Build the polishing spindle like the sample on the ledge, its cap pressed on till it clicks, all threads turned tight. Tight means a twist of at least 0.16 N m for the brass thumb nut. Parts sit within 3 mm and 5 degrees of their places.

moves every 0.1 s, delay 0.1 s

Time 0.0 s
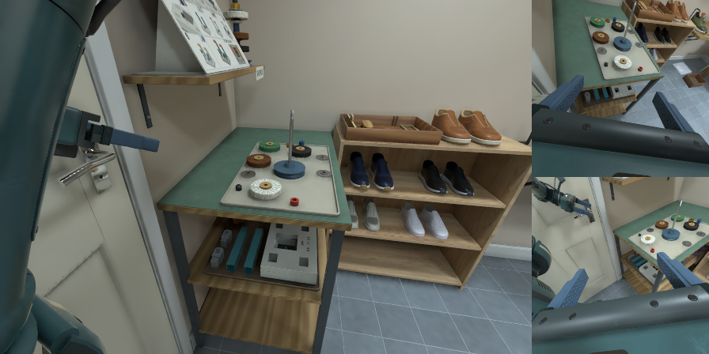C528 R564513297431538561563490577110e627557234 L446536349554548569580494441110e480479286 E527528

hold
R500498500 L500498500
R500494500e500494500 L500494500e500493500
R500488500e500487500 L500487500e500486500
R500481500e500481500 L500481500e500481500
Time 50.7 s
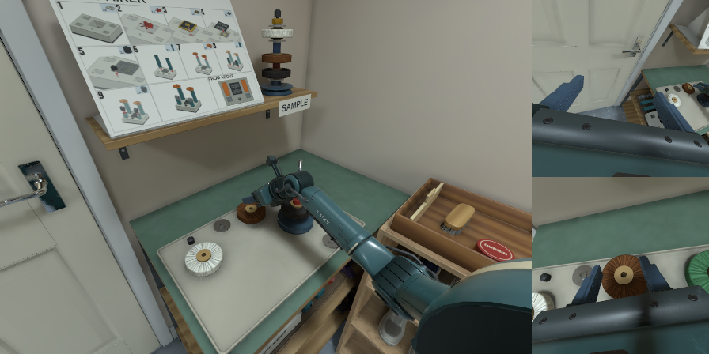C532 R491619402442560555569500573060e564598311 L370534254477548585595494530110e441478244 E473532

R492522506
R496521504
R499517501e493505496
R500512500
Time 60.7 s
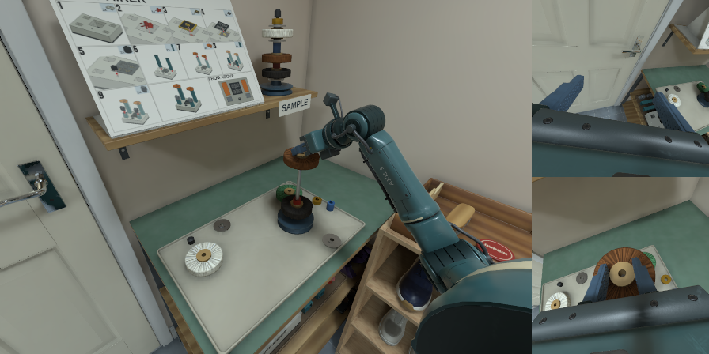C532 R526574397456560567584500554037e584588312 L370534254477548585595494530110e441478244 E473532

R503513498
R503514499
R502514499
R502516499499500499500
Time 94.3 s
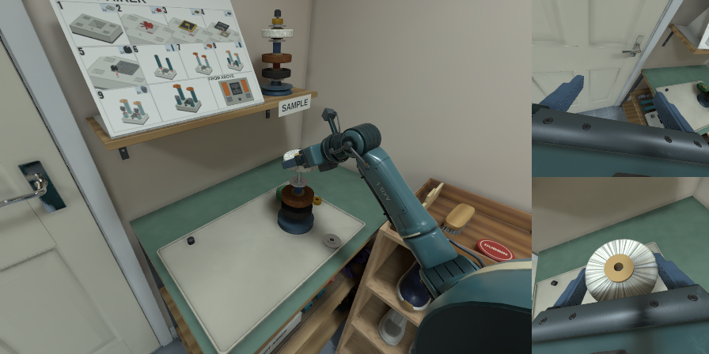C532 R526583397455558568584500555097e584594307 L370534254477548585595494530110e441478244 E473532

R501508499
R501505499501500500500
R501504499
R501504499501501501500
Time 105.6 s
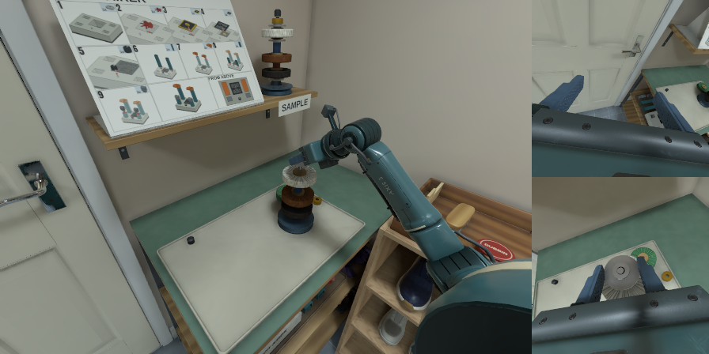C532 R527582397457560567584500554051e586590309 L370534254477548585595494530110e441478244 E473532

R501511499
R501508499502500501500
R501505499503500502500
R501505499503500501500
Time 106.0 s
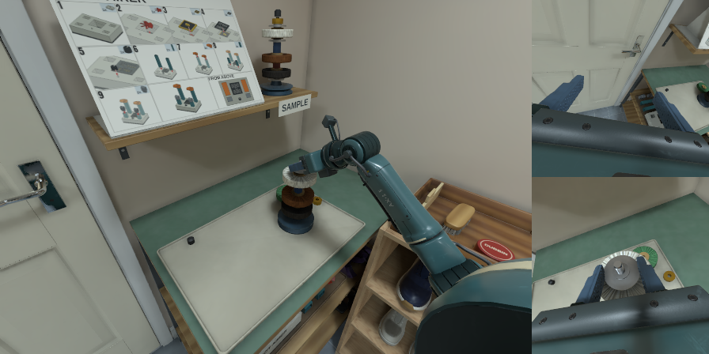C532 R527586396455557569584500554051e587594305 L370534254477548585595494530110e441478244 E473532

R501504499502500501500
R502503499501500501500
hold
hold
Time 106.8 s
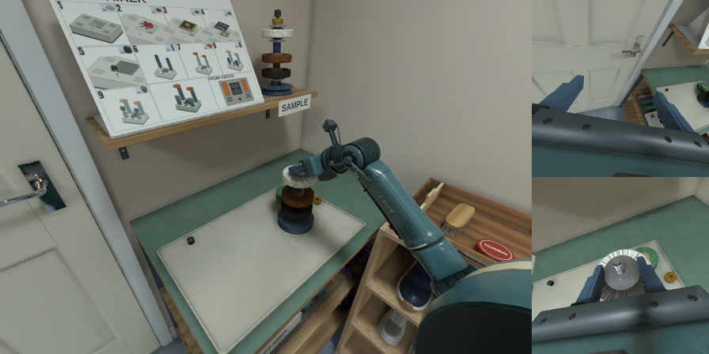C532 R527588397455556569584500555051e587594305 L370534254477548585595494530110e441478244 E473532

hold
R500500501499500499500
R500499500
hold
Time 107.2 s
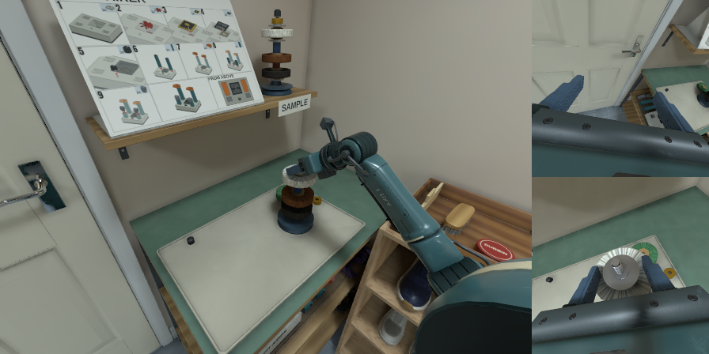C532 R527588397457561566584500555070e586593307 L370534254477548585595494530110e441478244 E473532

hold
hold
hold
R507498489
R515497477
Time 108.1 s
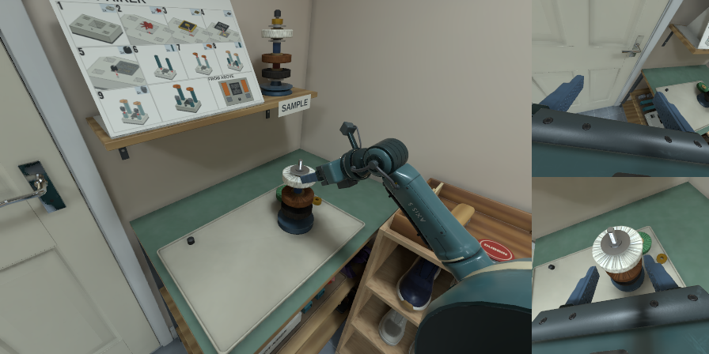C532 R537587383457560567584500554067e596594297 L370534254477548585595494530110e441478244 E473532

R533528517501504501500
R529530525501504501500
R523531529501504501500
R518532532502504500500
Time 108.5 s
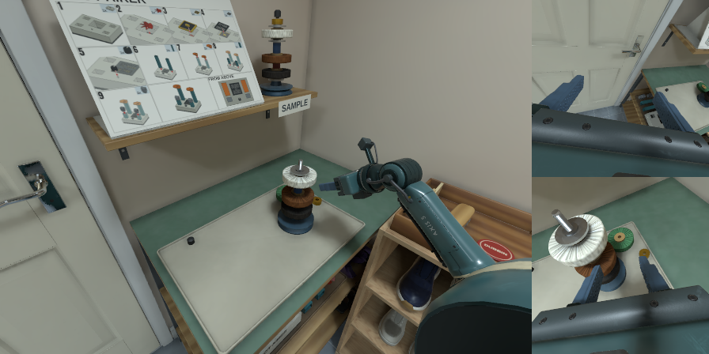C532 R550597390459559570587500550058e599597289 L370534254477548585595494530110e441478244 E473532

R510532536502504500500
R502531538502504501500
R496530538502504501500
R493529536502504501500
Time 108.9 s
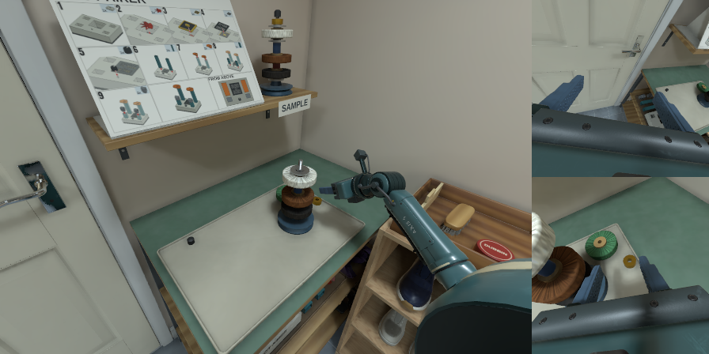C532 R554613407463556574589500545058e593599294 L370534254477548585595494530110e441478244 E473532

R494522530502503500500
R495516522501502500500
R496508511
R498502503500501500500
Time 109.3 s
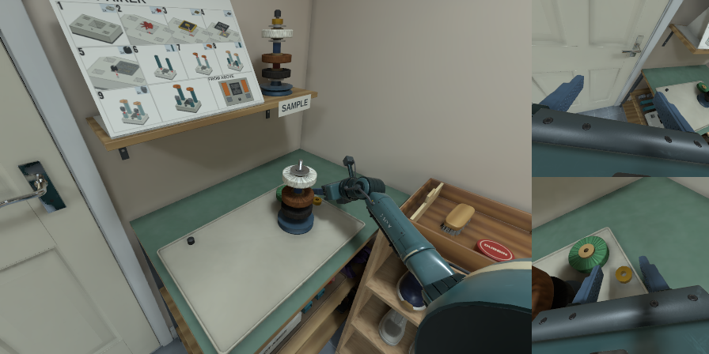C532 R552623418465555576591500541058e583599302 L370534254477548585595494530110e441478244 E473532

hold
hold
R497509506
R494519510
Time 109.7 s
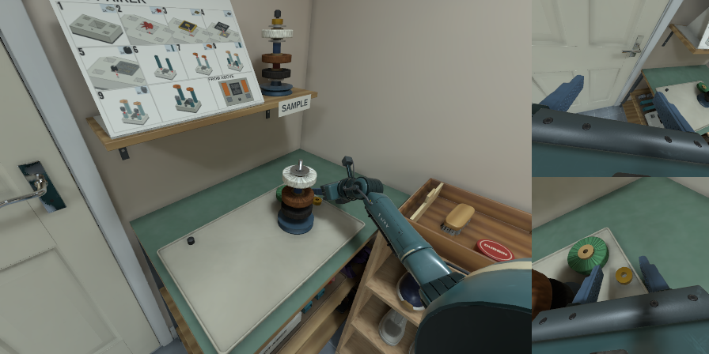C532 R552623419466555576591500541058e582599303 L370534254477548585595494530110e441478244 E473532

R494524509
R497523505e487504503
R499518502
R500512501
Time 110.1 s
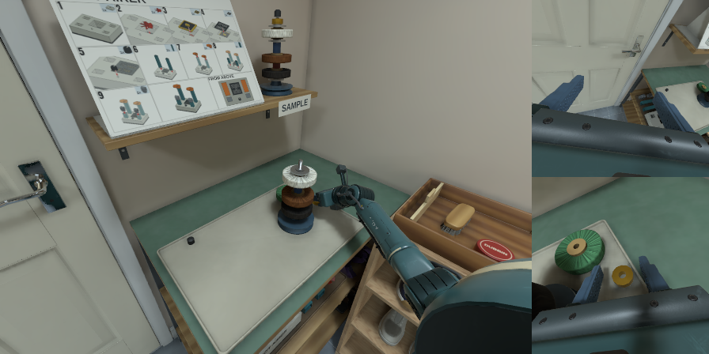C532 R550633422466555576591500541058e577599306 L370534254477548585595494530110e441478244 E473532

R500506500
hold
hold
R500500500500500500460
R500500500500500500460
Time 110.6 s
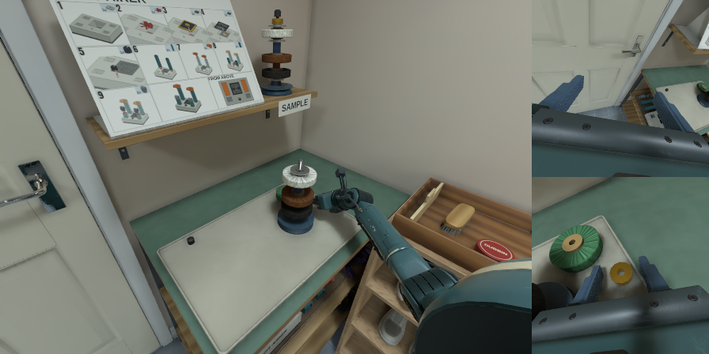C532 R550635422466555576591500541058e576600306 L370534254477548585595494530110e441478244 E473532

R500500500500500500460
R500500500500500500460
R500500500500500500463
hold
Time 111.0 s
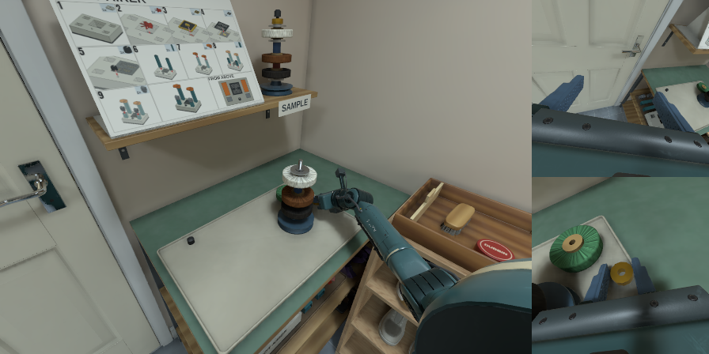C532 R550635422466555576591500541036e576600306 L370534254477548585595494530110e441478244 E473532

hold
hold
R500486500
R500472499500499500500
R500463496
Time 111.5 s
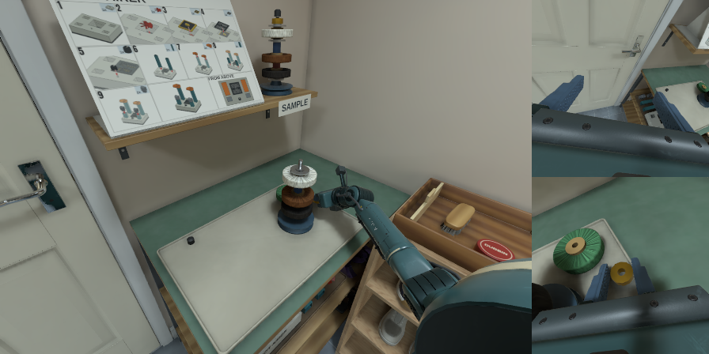C532 R550631422466555576591500541035e576599305 L370534254477548585595494530110e441478244 E473532

R499459491500499500500
R498459483500497500500
R498459475500496500500
R497459470500496500500e519500486
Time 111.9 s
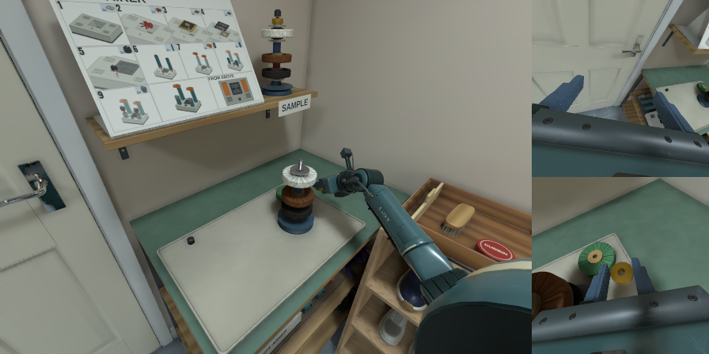C532 R549614416464555575590500544035e583597304 L370534254477548585595494530110e441478244 E473532

R497459468500496500500
R497460468500496501500
R497460468500496501500
R494461468500496500500
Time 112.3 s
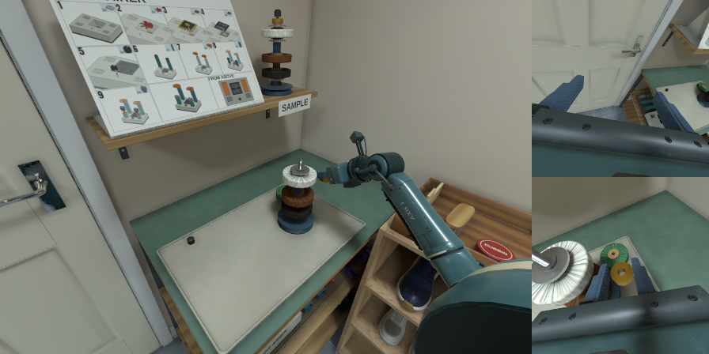C532 R548596403460555573588500548035e592596298 L370534254477548585595494530110e441478244 E473532

R489461469500496500500
R479465474500496500500
R470470480500497500500e494494513
R469478486500498500500
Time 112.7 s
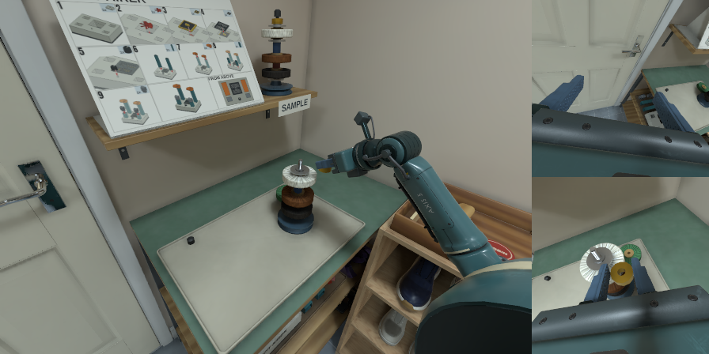C532 R541579390456555571585500553035e597592298 L370534254477548585595494530110e441478244 E473532

R475485491
R487492496500499500500
hold
hold
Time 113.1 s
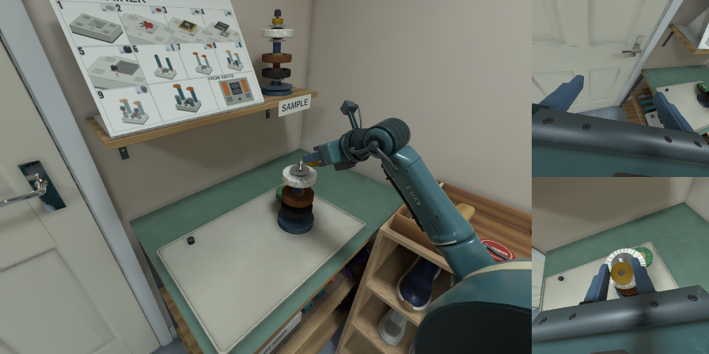C532 R533574387455555571584500554035e593591303 L370534254477548585595494530110e441478244 E473532

hold
hold
R494500509
R488501518
R487501521
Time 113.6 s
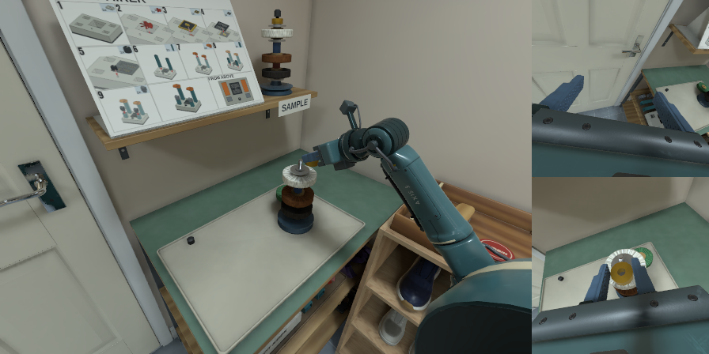C532 R532574389455555570584500554035e592590304 L370534254477548585595494530110e441478244 E473532

R489501518
R493501511
R497503505
R498504502
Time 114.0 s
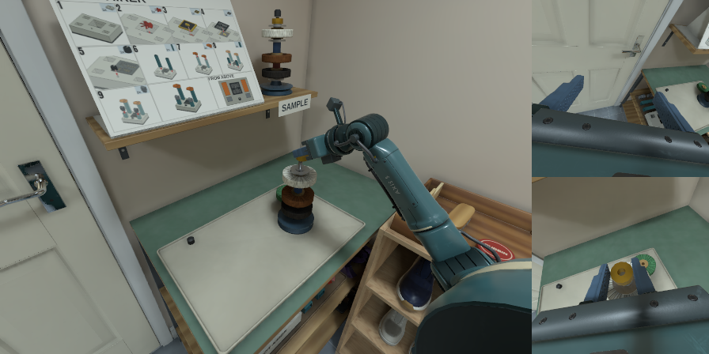C532 R527575396455555570584500554035e587589309 L370534254477548585595494530110e441478244 E473532

R498504502
R499504501
R500505500
R500506500
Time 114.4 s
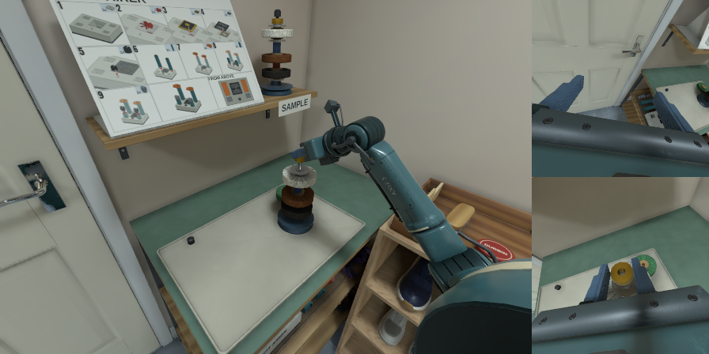C532 R526576397455555571584499554035e587590309 L370534254477548585595494530110e441478244 E473532

R501504500
hold
hold
hold
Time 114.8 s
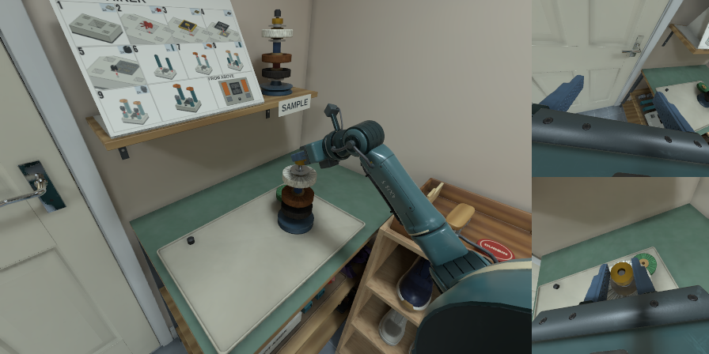C532 R527578397455555570584500554035e587590308 L370534254477548585595494530110e441478244 E473532

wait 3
R501499500
hold
hold
R501502500
R501505500
R501508500
R501508500500500500521
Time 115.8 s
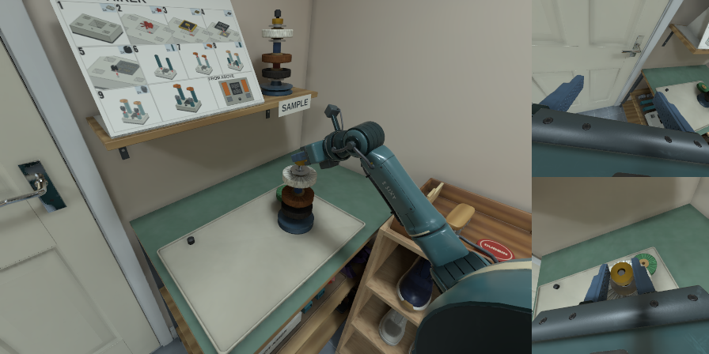C532 R527579397455554571584500554035e587591308 L370534254477548585595494530110e441478244 E473532

hold
hold
hold
R499501500
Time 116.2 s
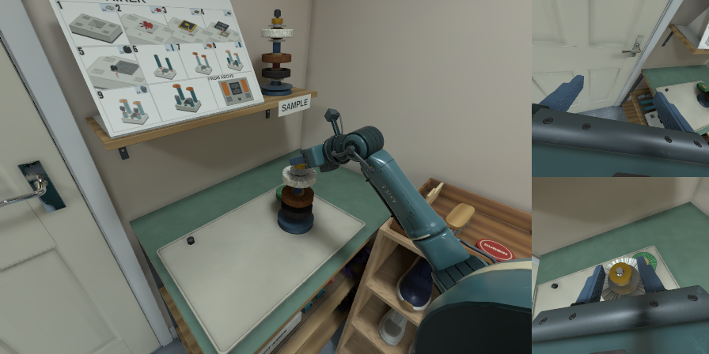C532 R527581397455554571584500554055e588592307 L370534254477548585595494530110e441478244 E473532

hold
hold
hold
hold
R499486501499500500500
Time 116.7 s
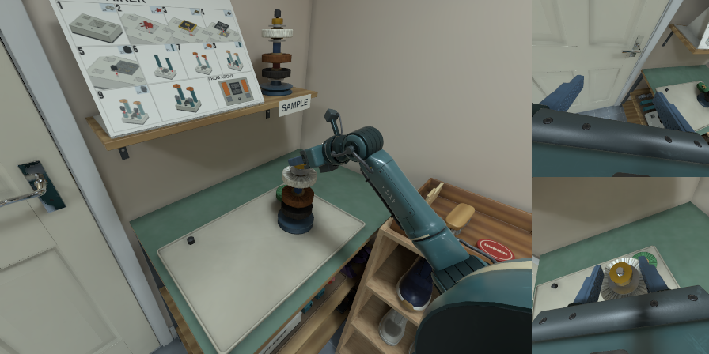C532 R527581397455554571584500554056e587592307 L370534254477548585595494530110e441478244 E473532

R499476502498499499500
R499483501496495494500
R499496499493491489500
R500501499491489487500
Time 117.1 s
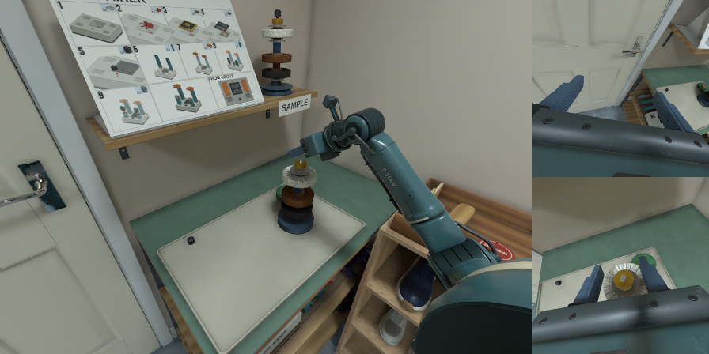C532 R526575397455560566581497559056e587587312 L370534254477548585595494530110e441478244 E473532

R500503498491489487500e491482517
R500502498492489487500
R500502498491489487500
R501502499491489488500
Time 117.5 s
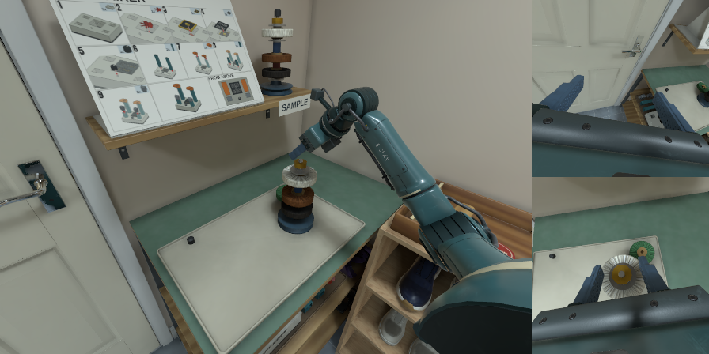C532 R526575397459577549569491572056e583578319 L370534254477548585595494530110e441478244 E473532

R501502499491489488500
R500502499491489487500
R501502499492489487500
R501503498492489487500
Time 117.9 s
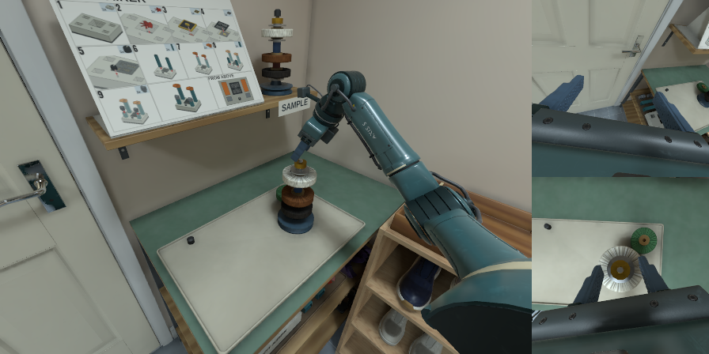C532 R526576396468590531553490584056e577569325 L370534254477548585595494530110e441478244 E473532

R501503498491489487500
R501502499491490487500e487475509
R501502500492490487500e490471508
R503501500492490488500
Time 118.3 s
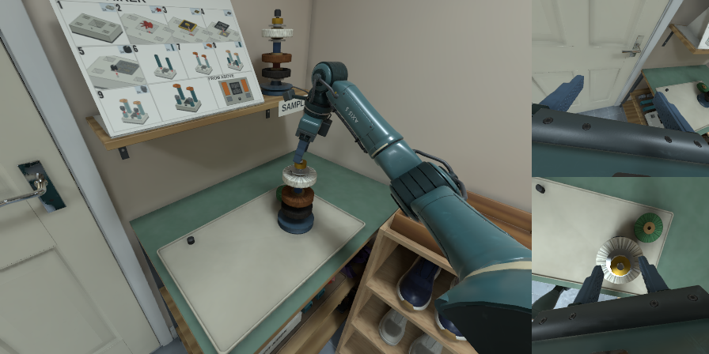C532 R527578395483598514537493593056e571560330 L370534254477548585595494530110e441478244 E473532

R502501499492490489500e483477507
R501501499493491490500
R501500500495494493500e488484503
R501501500498497496500
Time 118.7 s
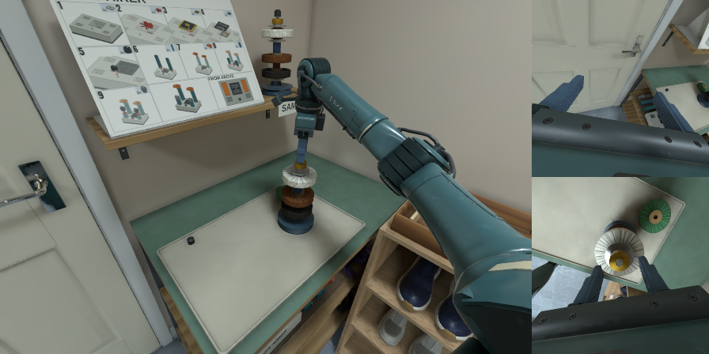C532 R528578395498600501523500597056e564550333 L370534254477548585595494530110e441478244 E473532

hold
hold
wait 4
R499501500
hold
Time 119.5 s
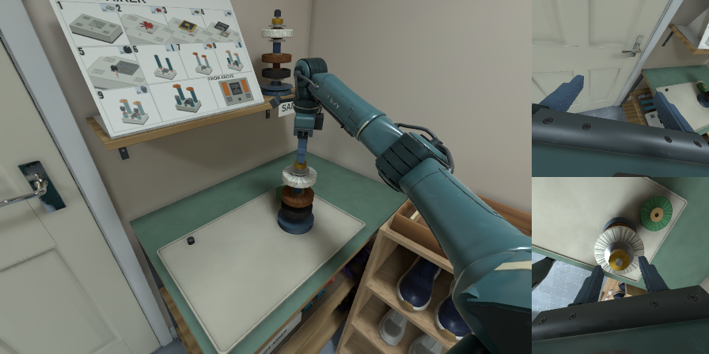C532 R528578395500600500521500598056e563548333 L370534254477548585595494530110e441478244 E473532

hold
hold
R500500500500478500500
R500500500500455500500
R500499500500448500500
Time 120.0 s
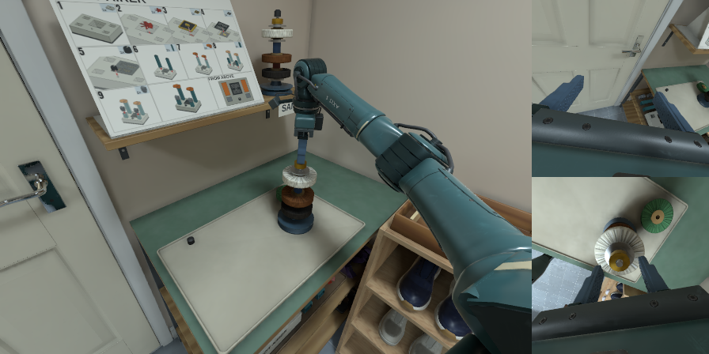C532 R527579395500600500508500600056e563548333 L370534254477548585595494530110e441478244 E473532

R500500500500447500500
R500500500501447500500
R501500500501447500500
R501500500500448499500
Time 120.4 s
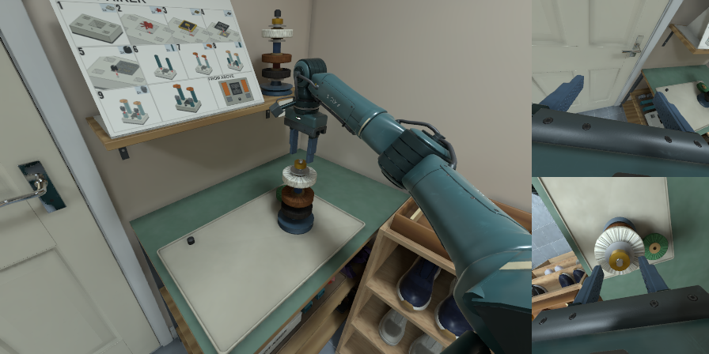C532 R527579395500600500442500581056e564546333 L370534254477548585595494530110e441478244 E473532

R500500500500448499500
R499500500500447500500
R500500500501451500500
R500500500501469500500e503494499 Le500500500
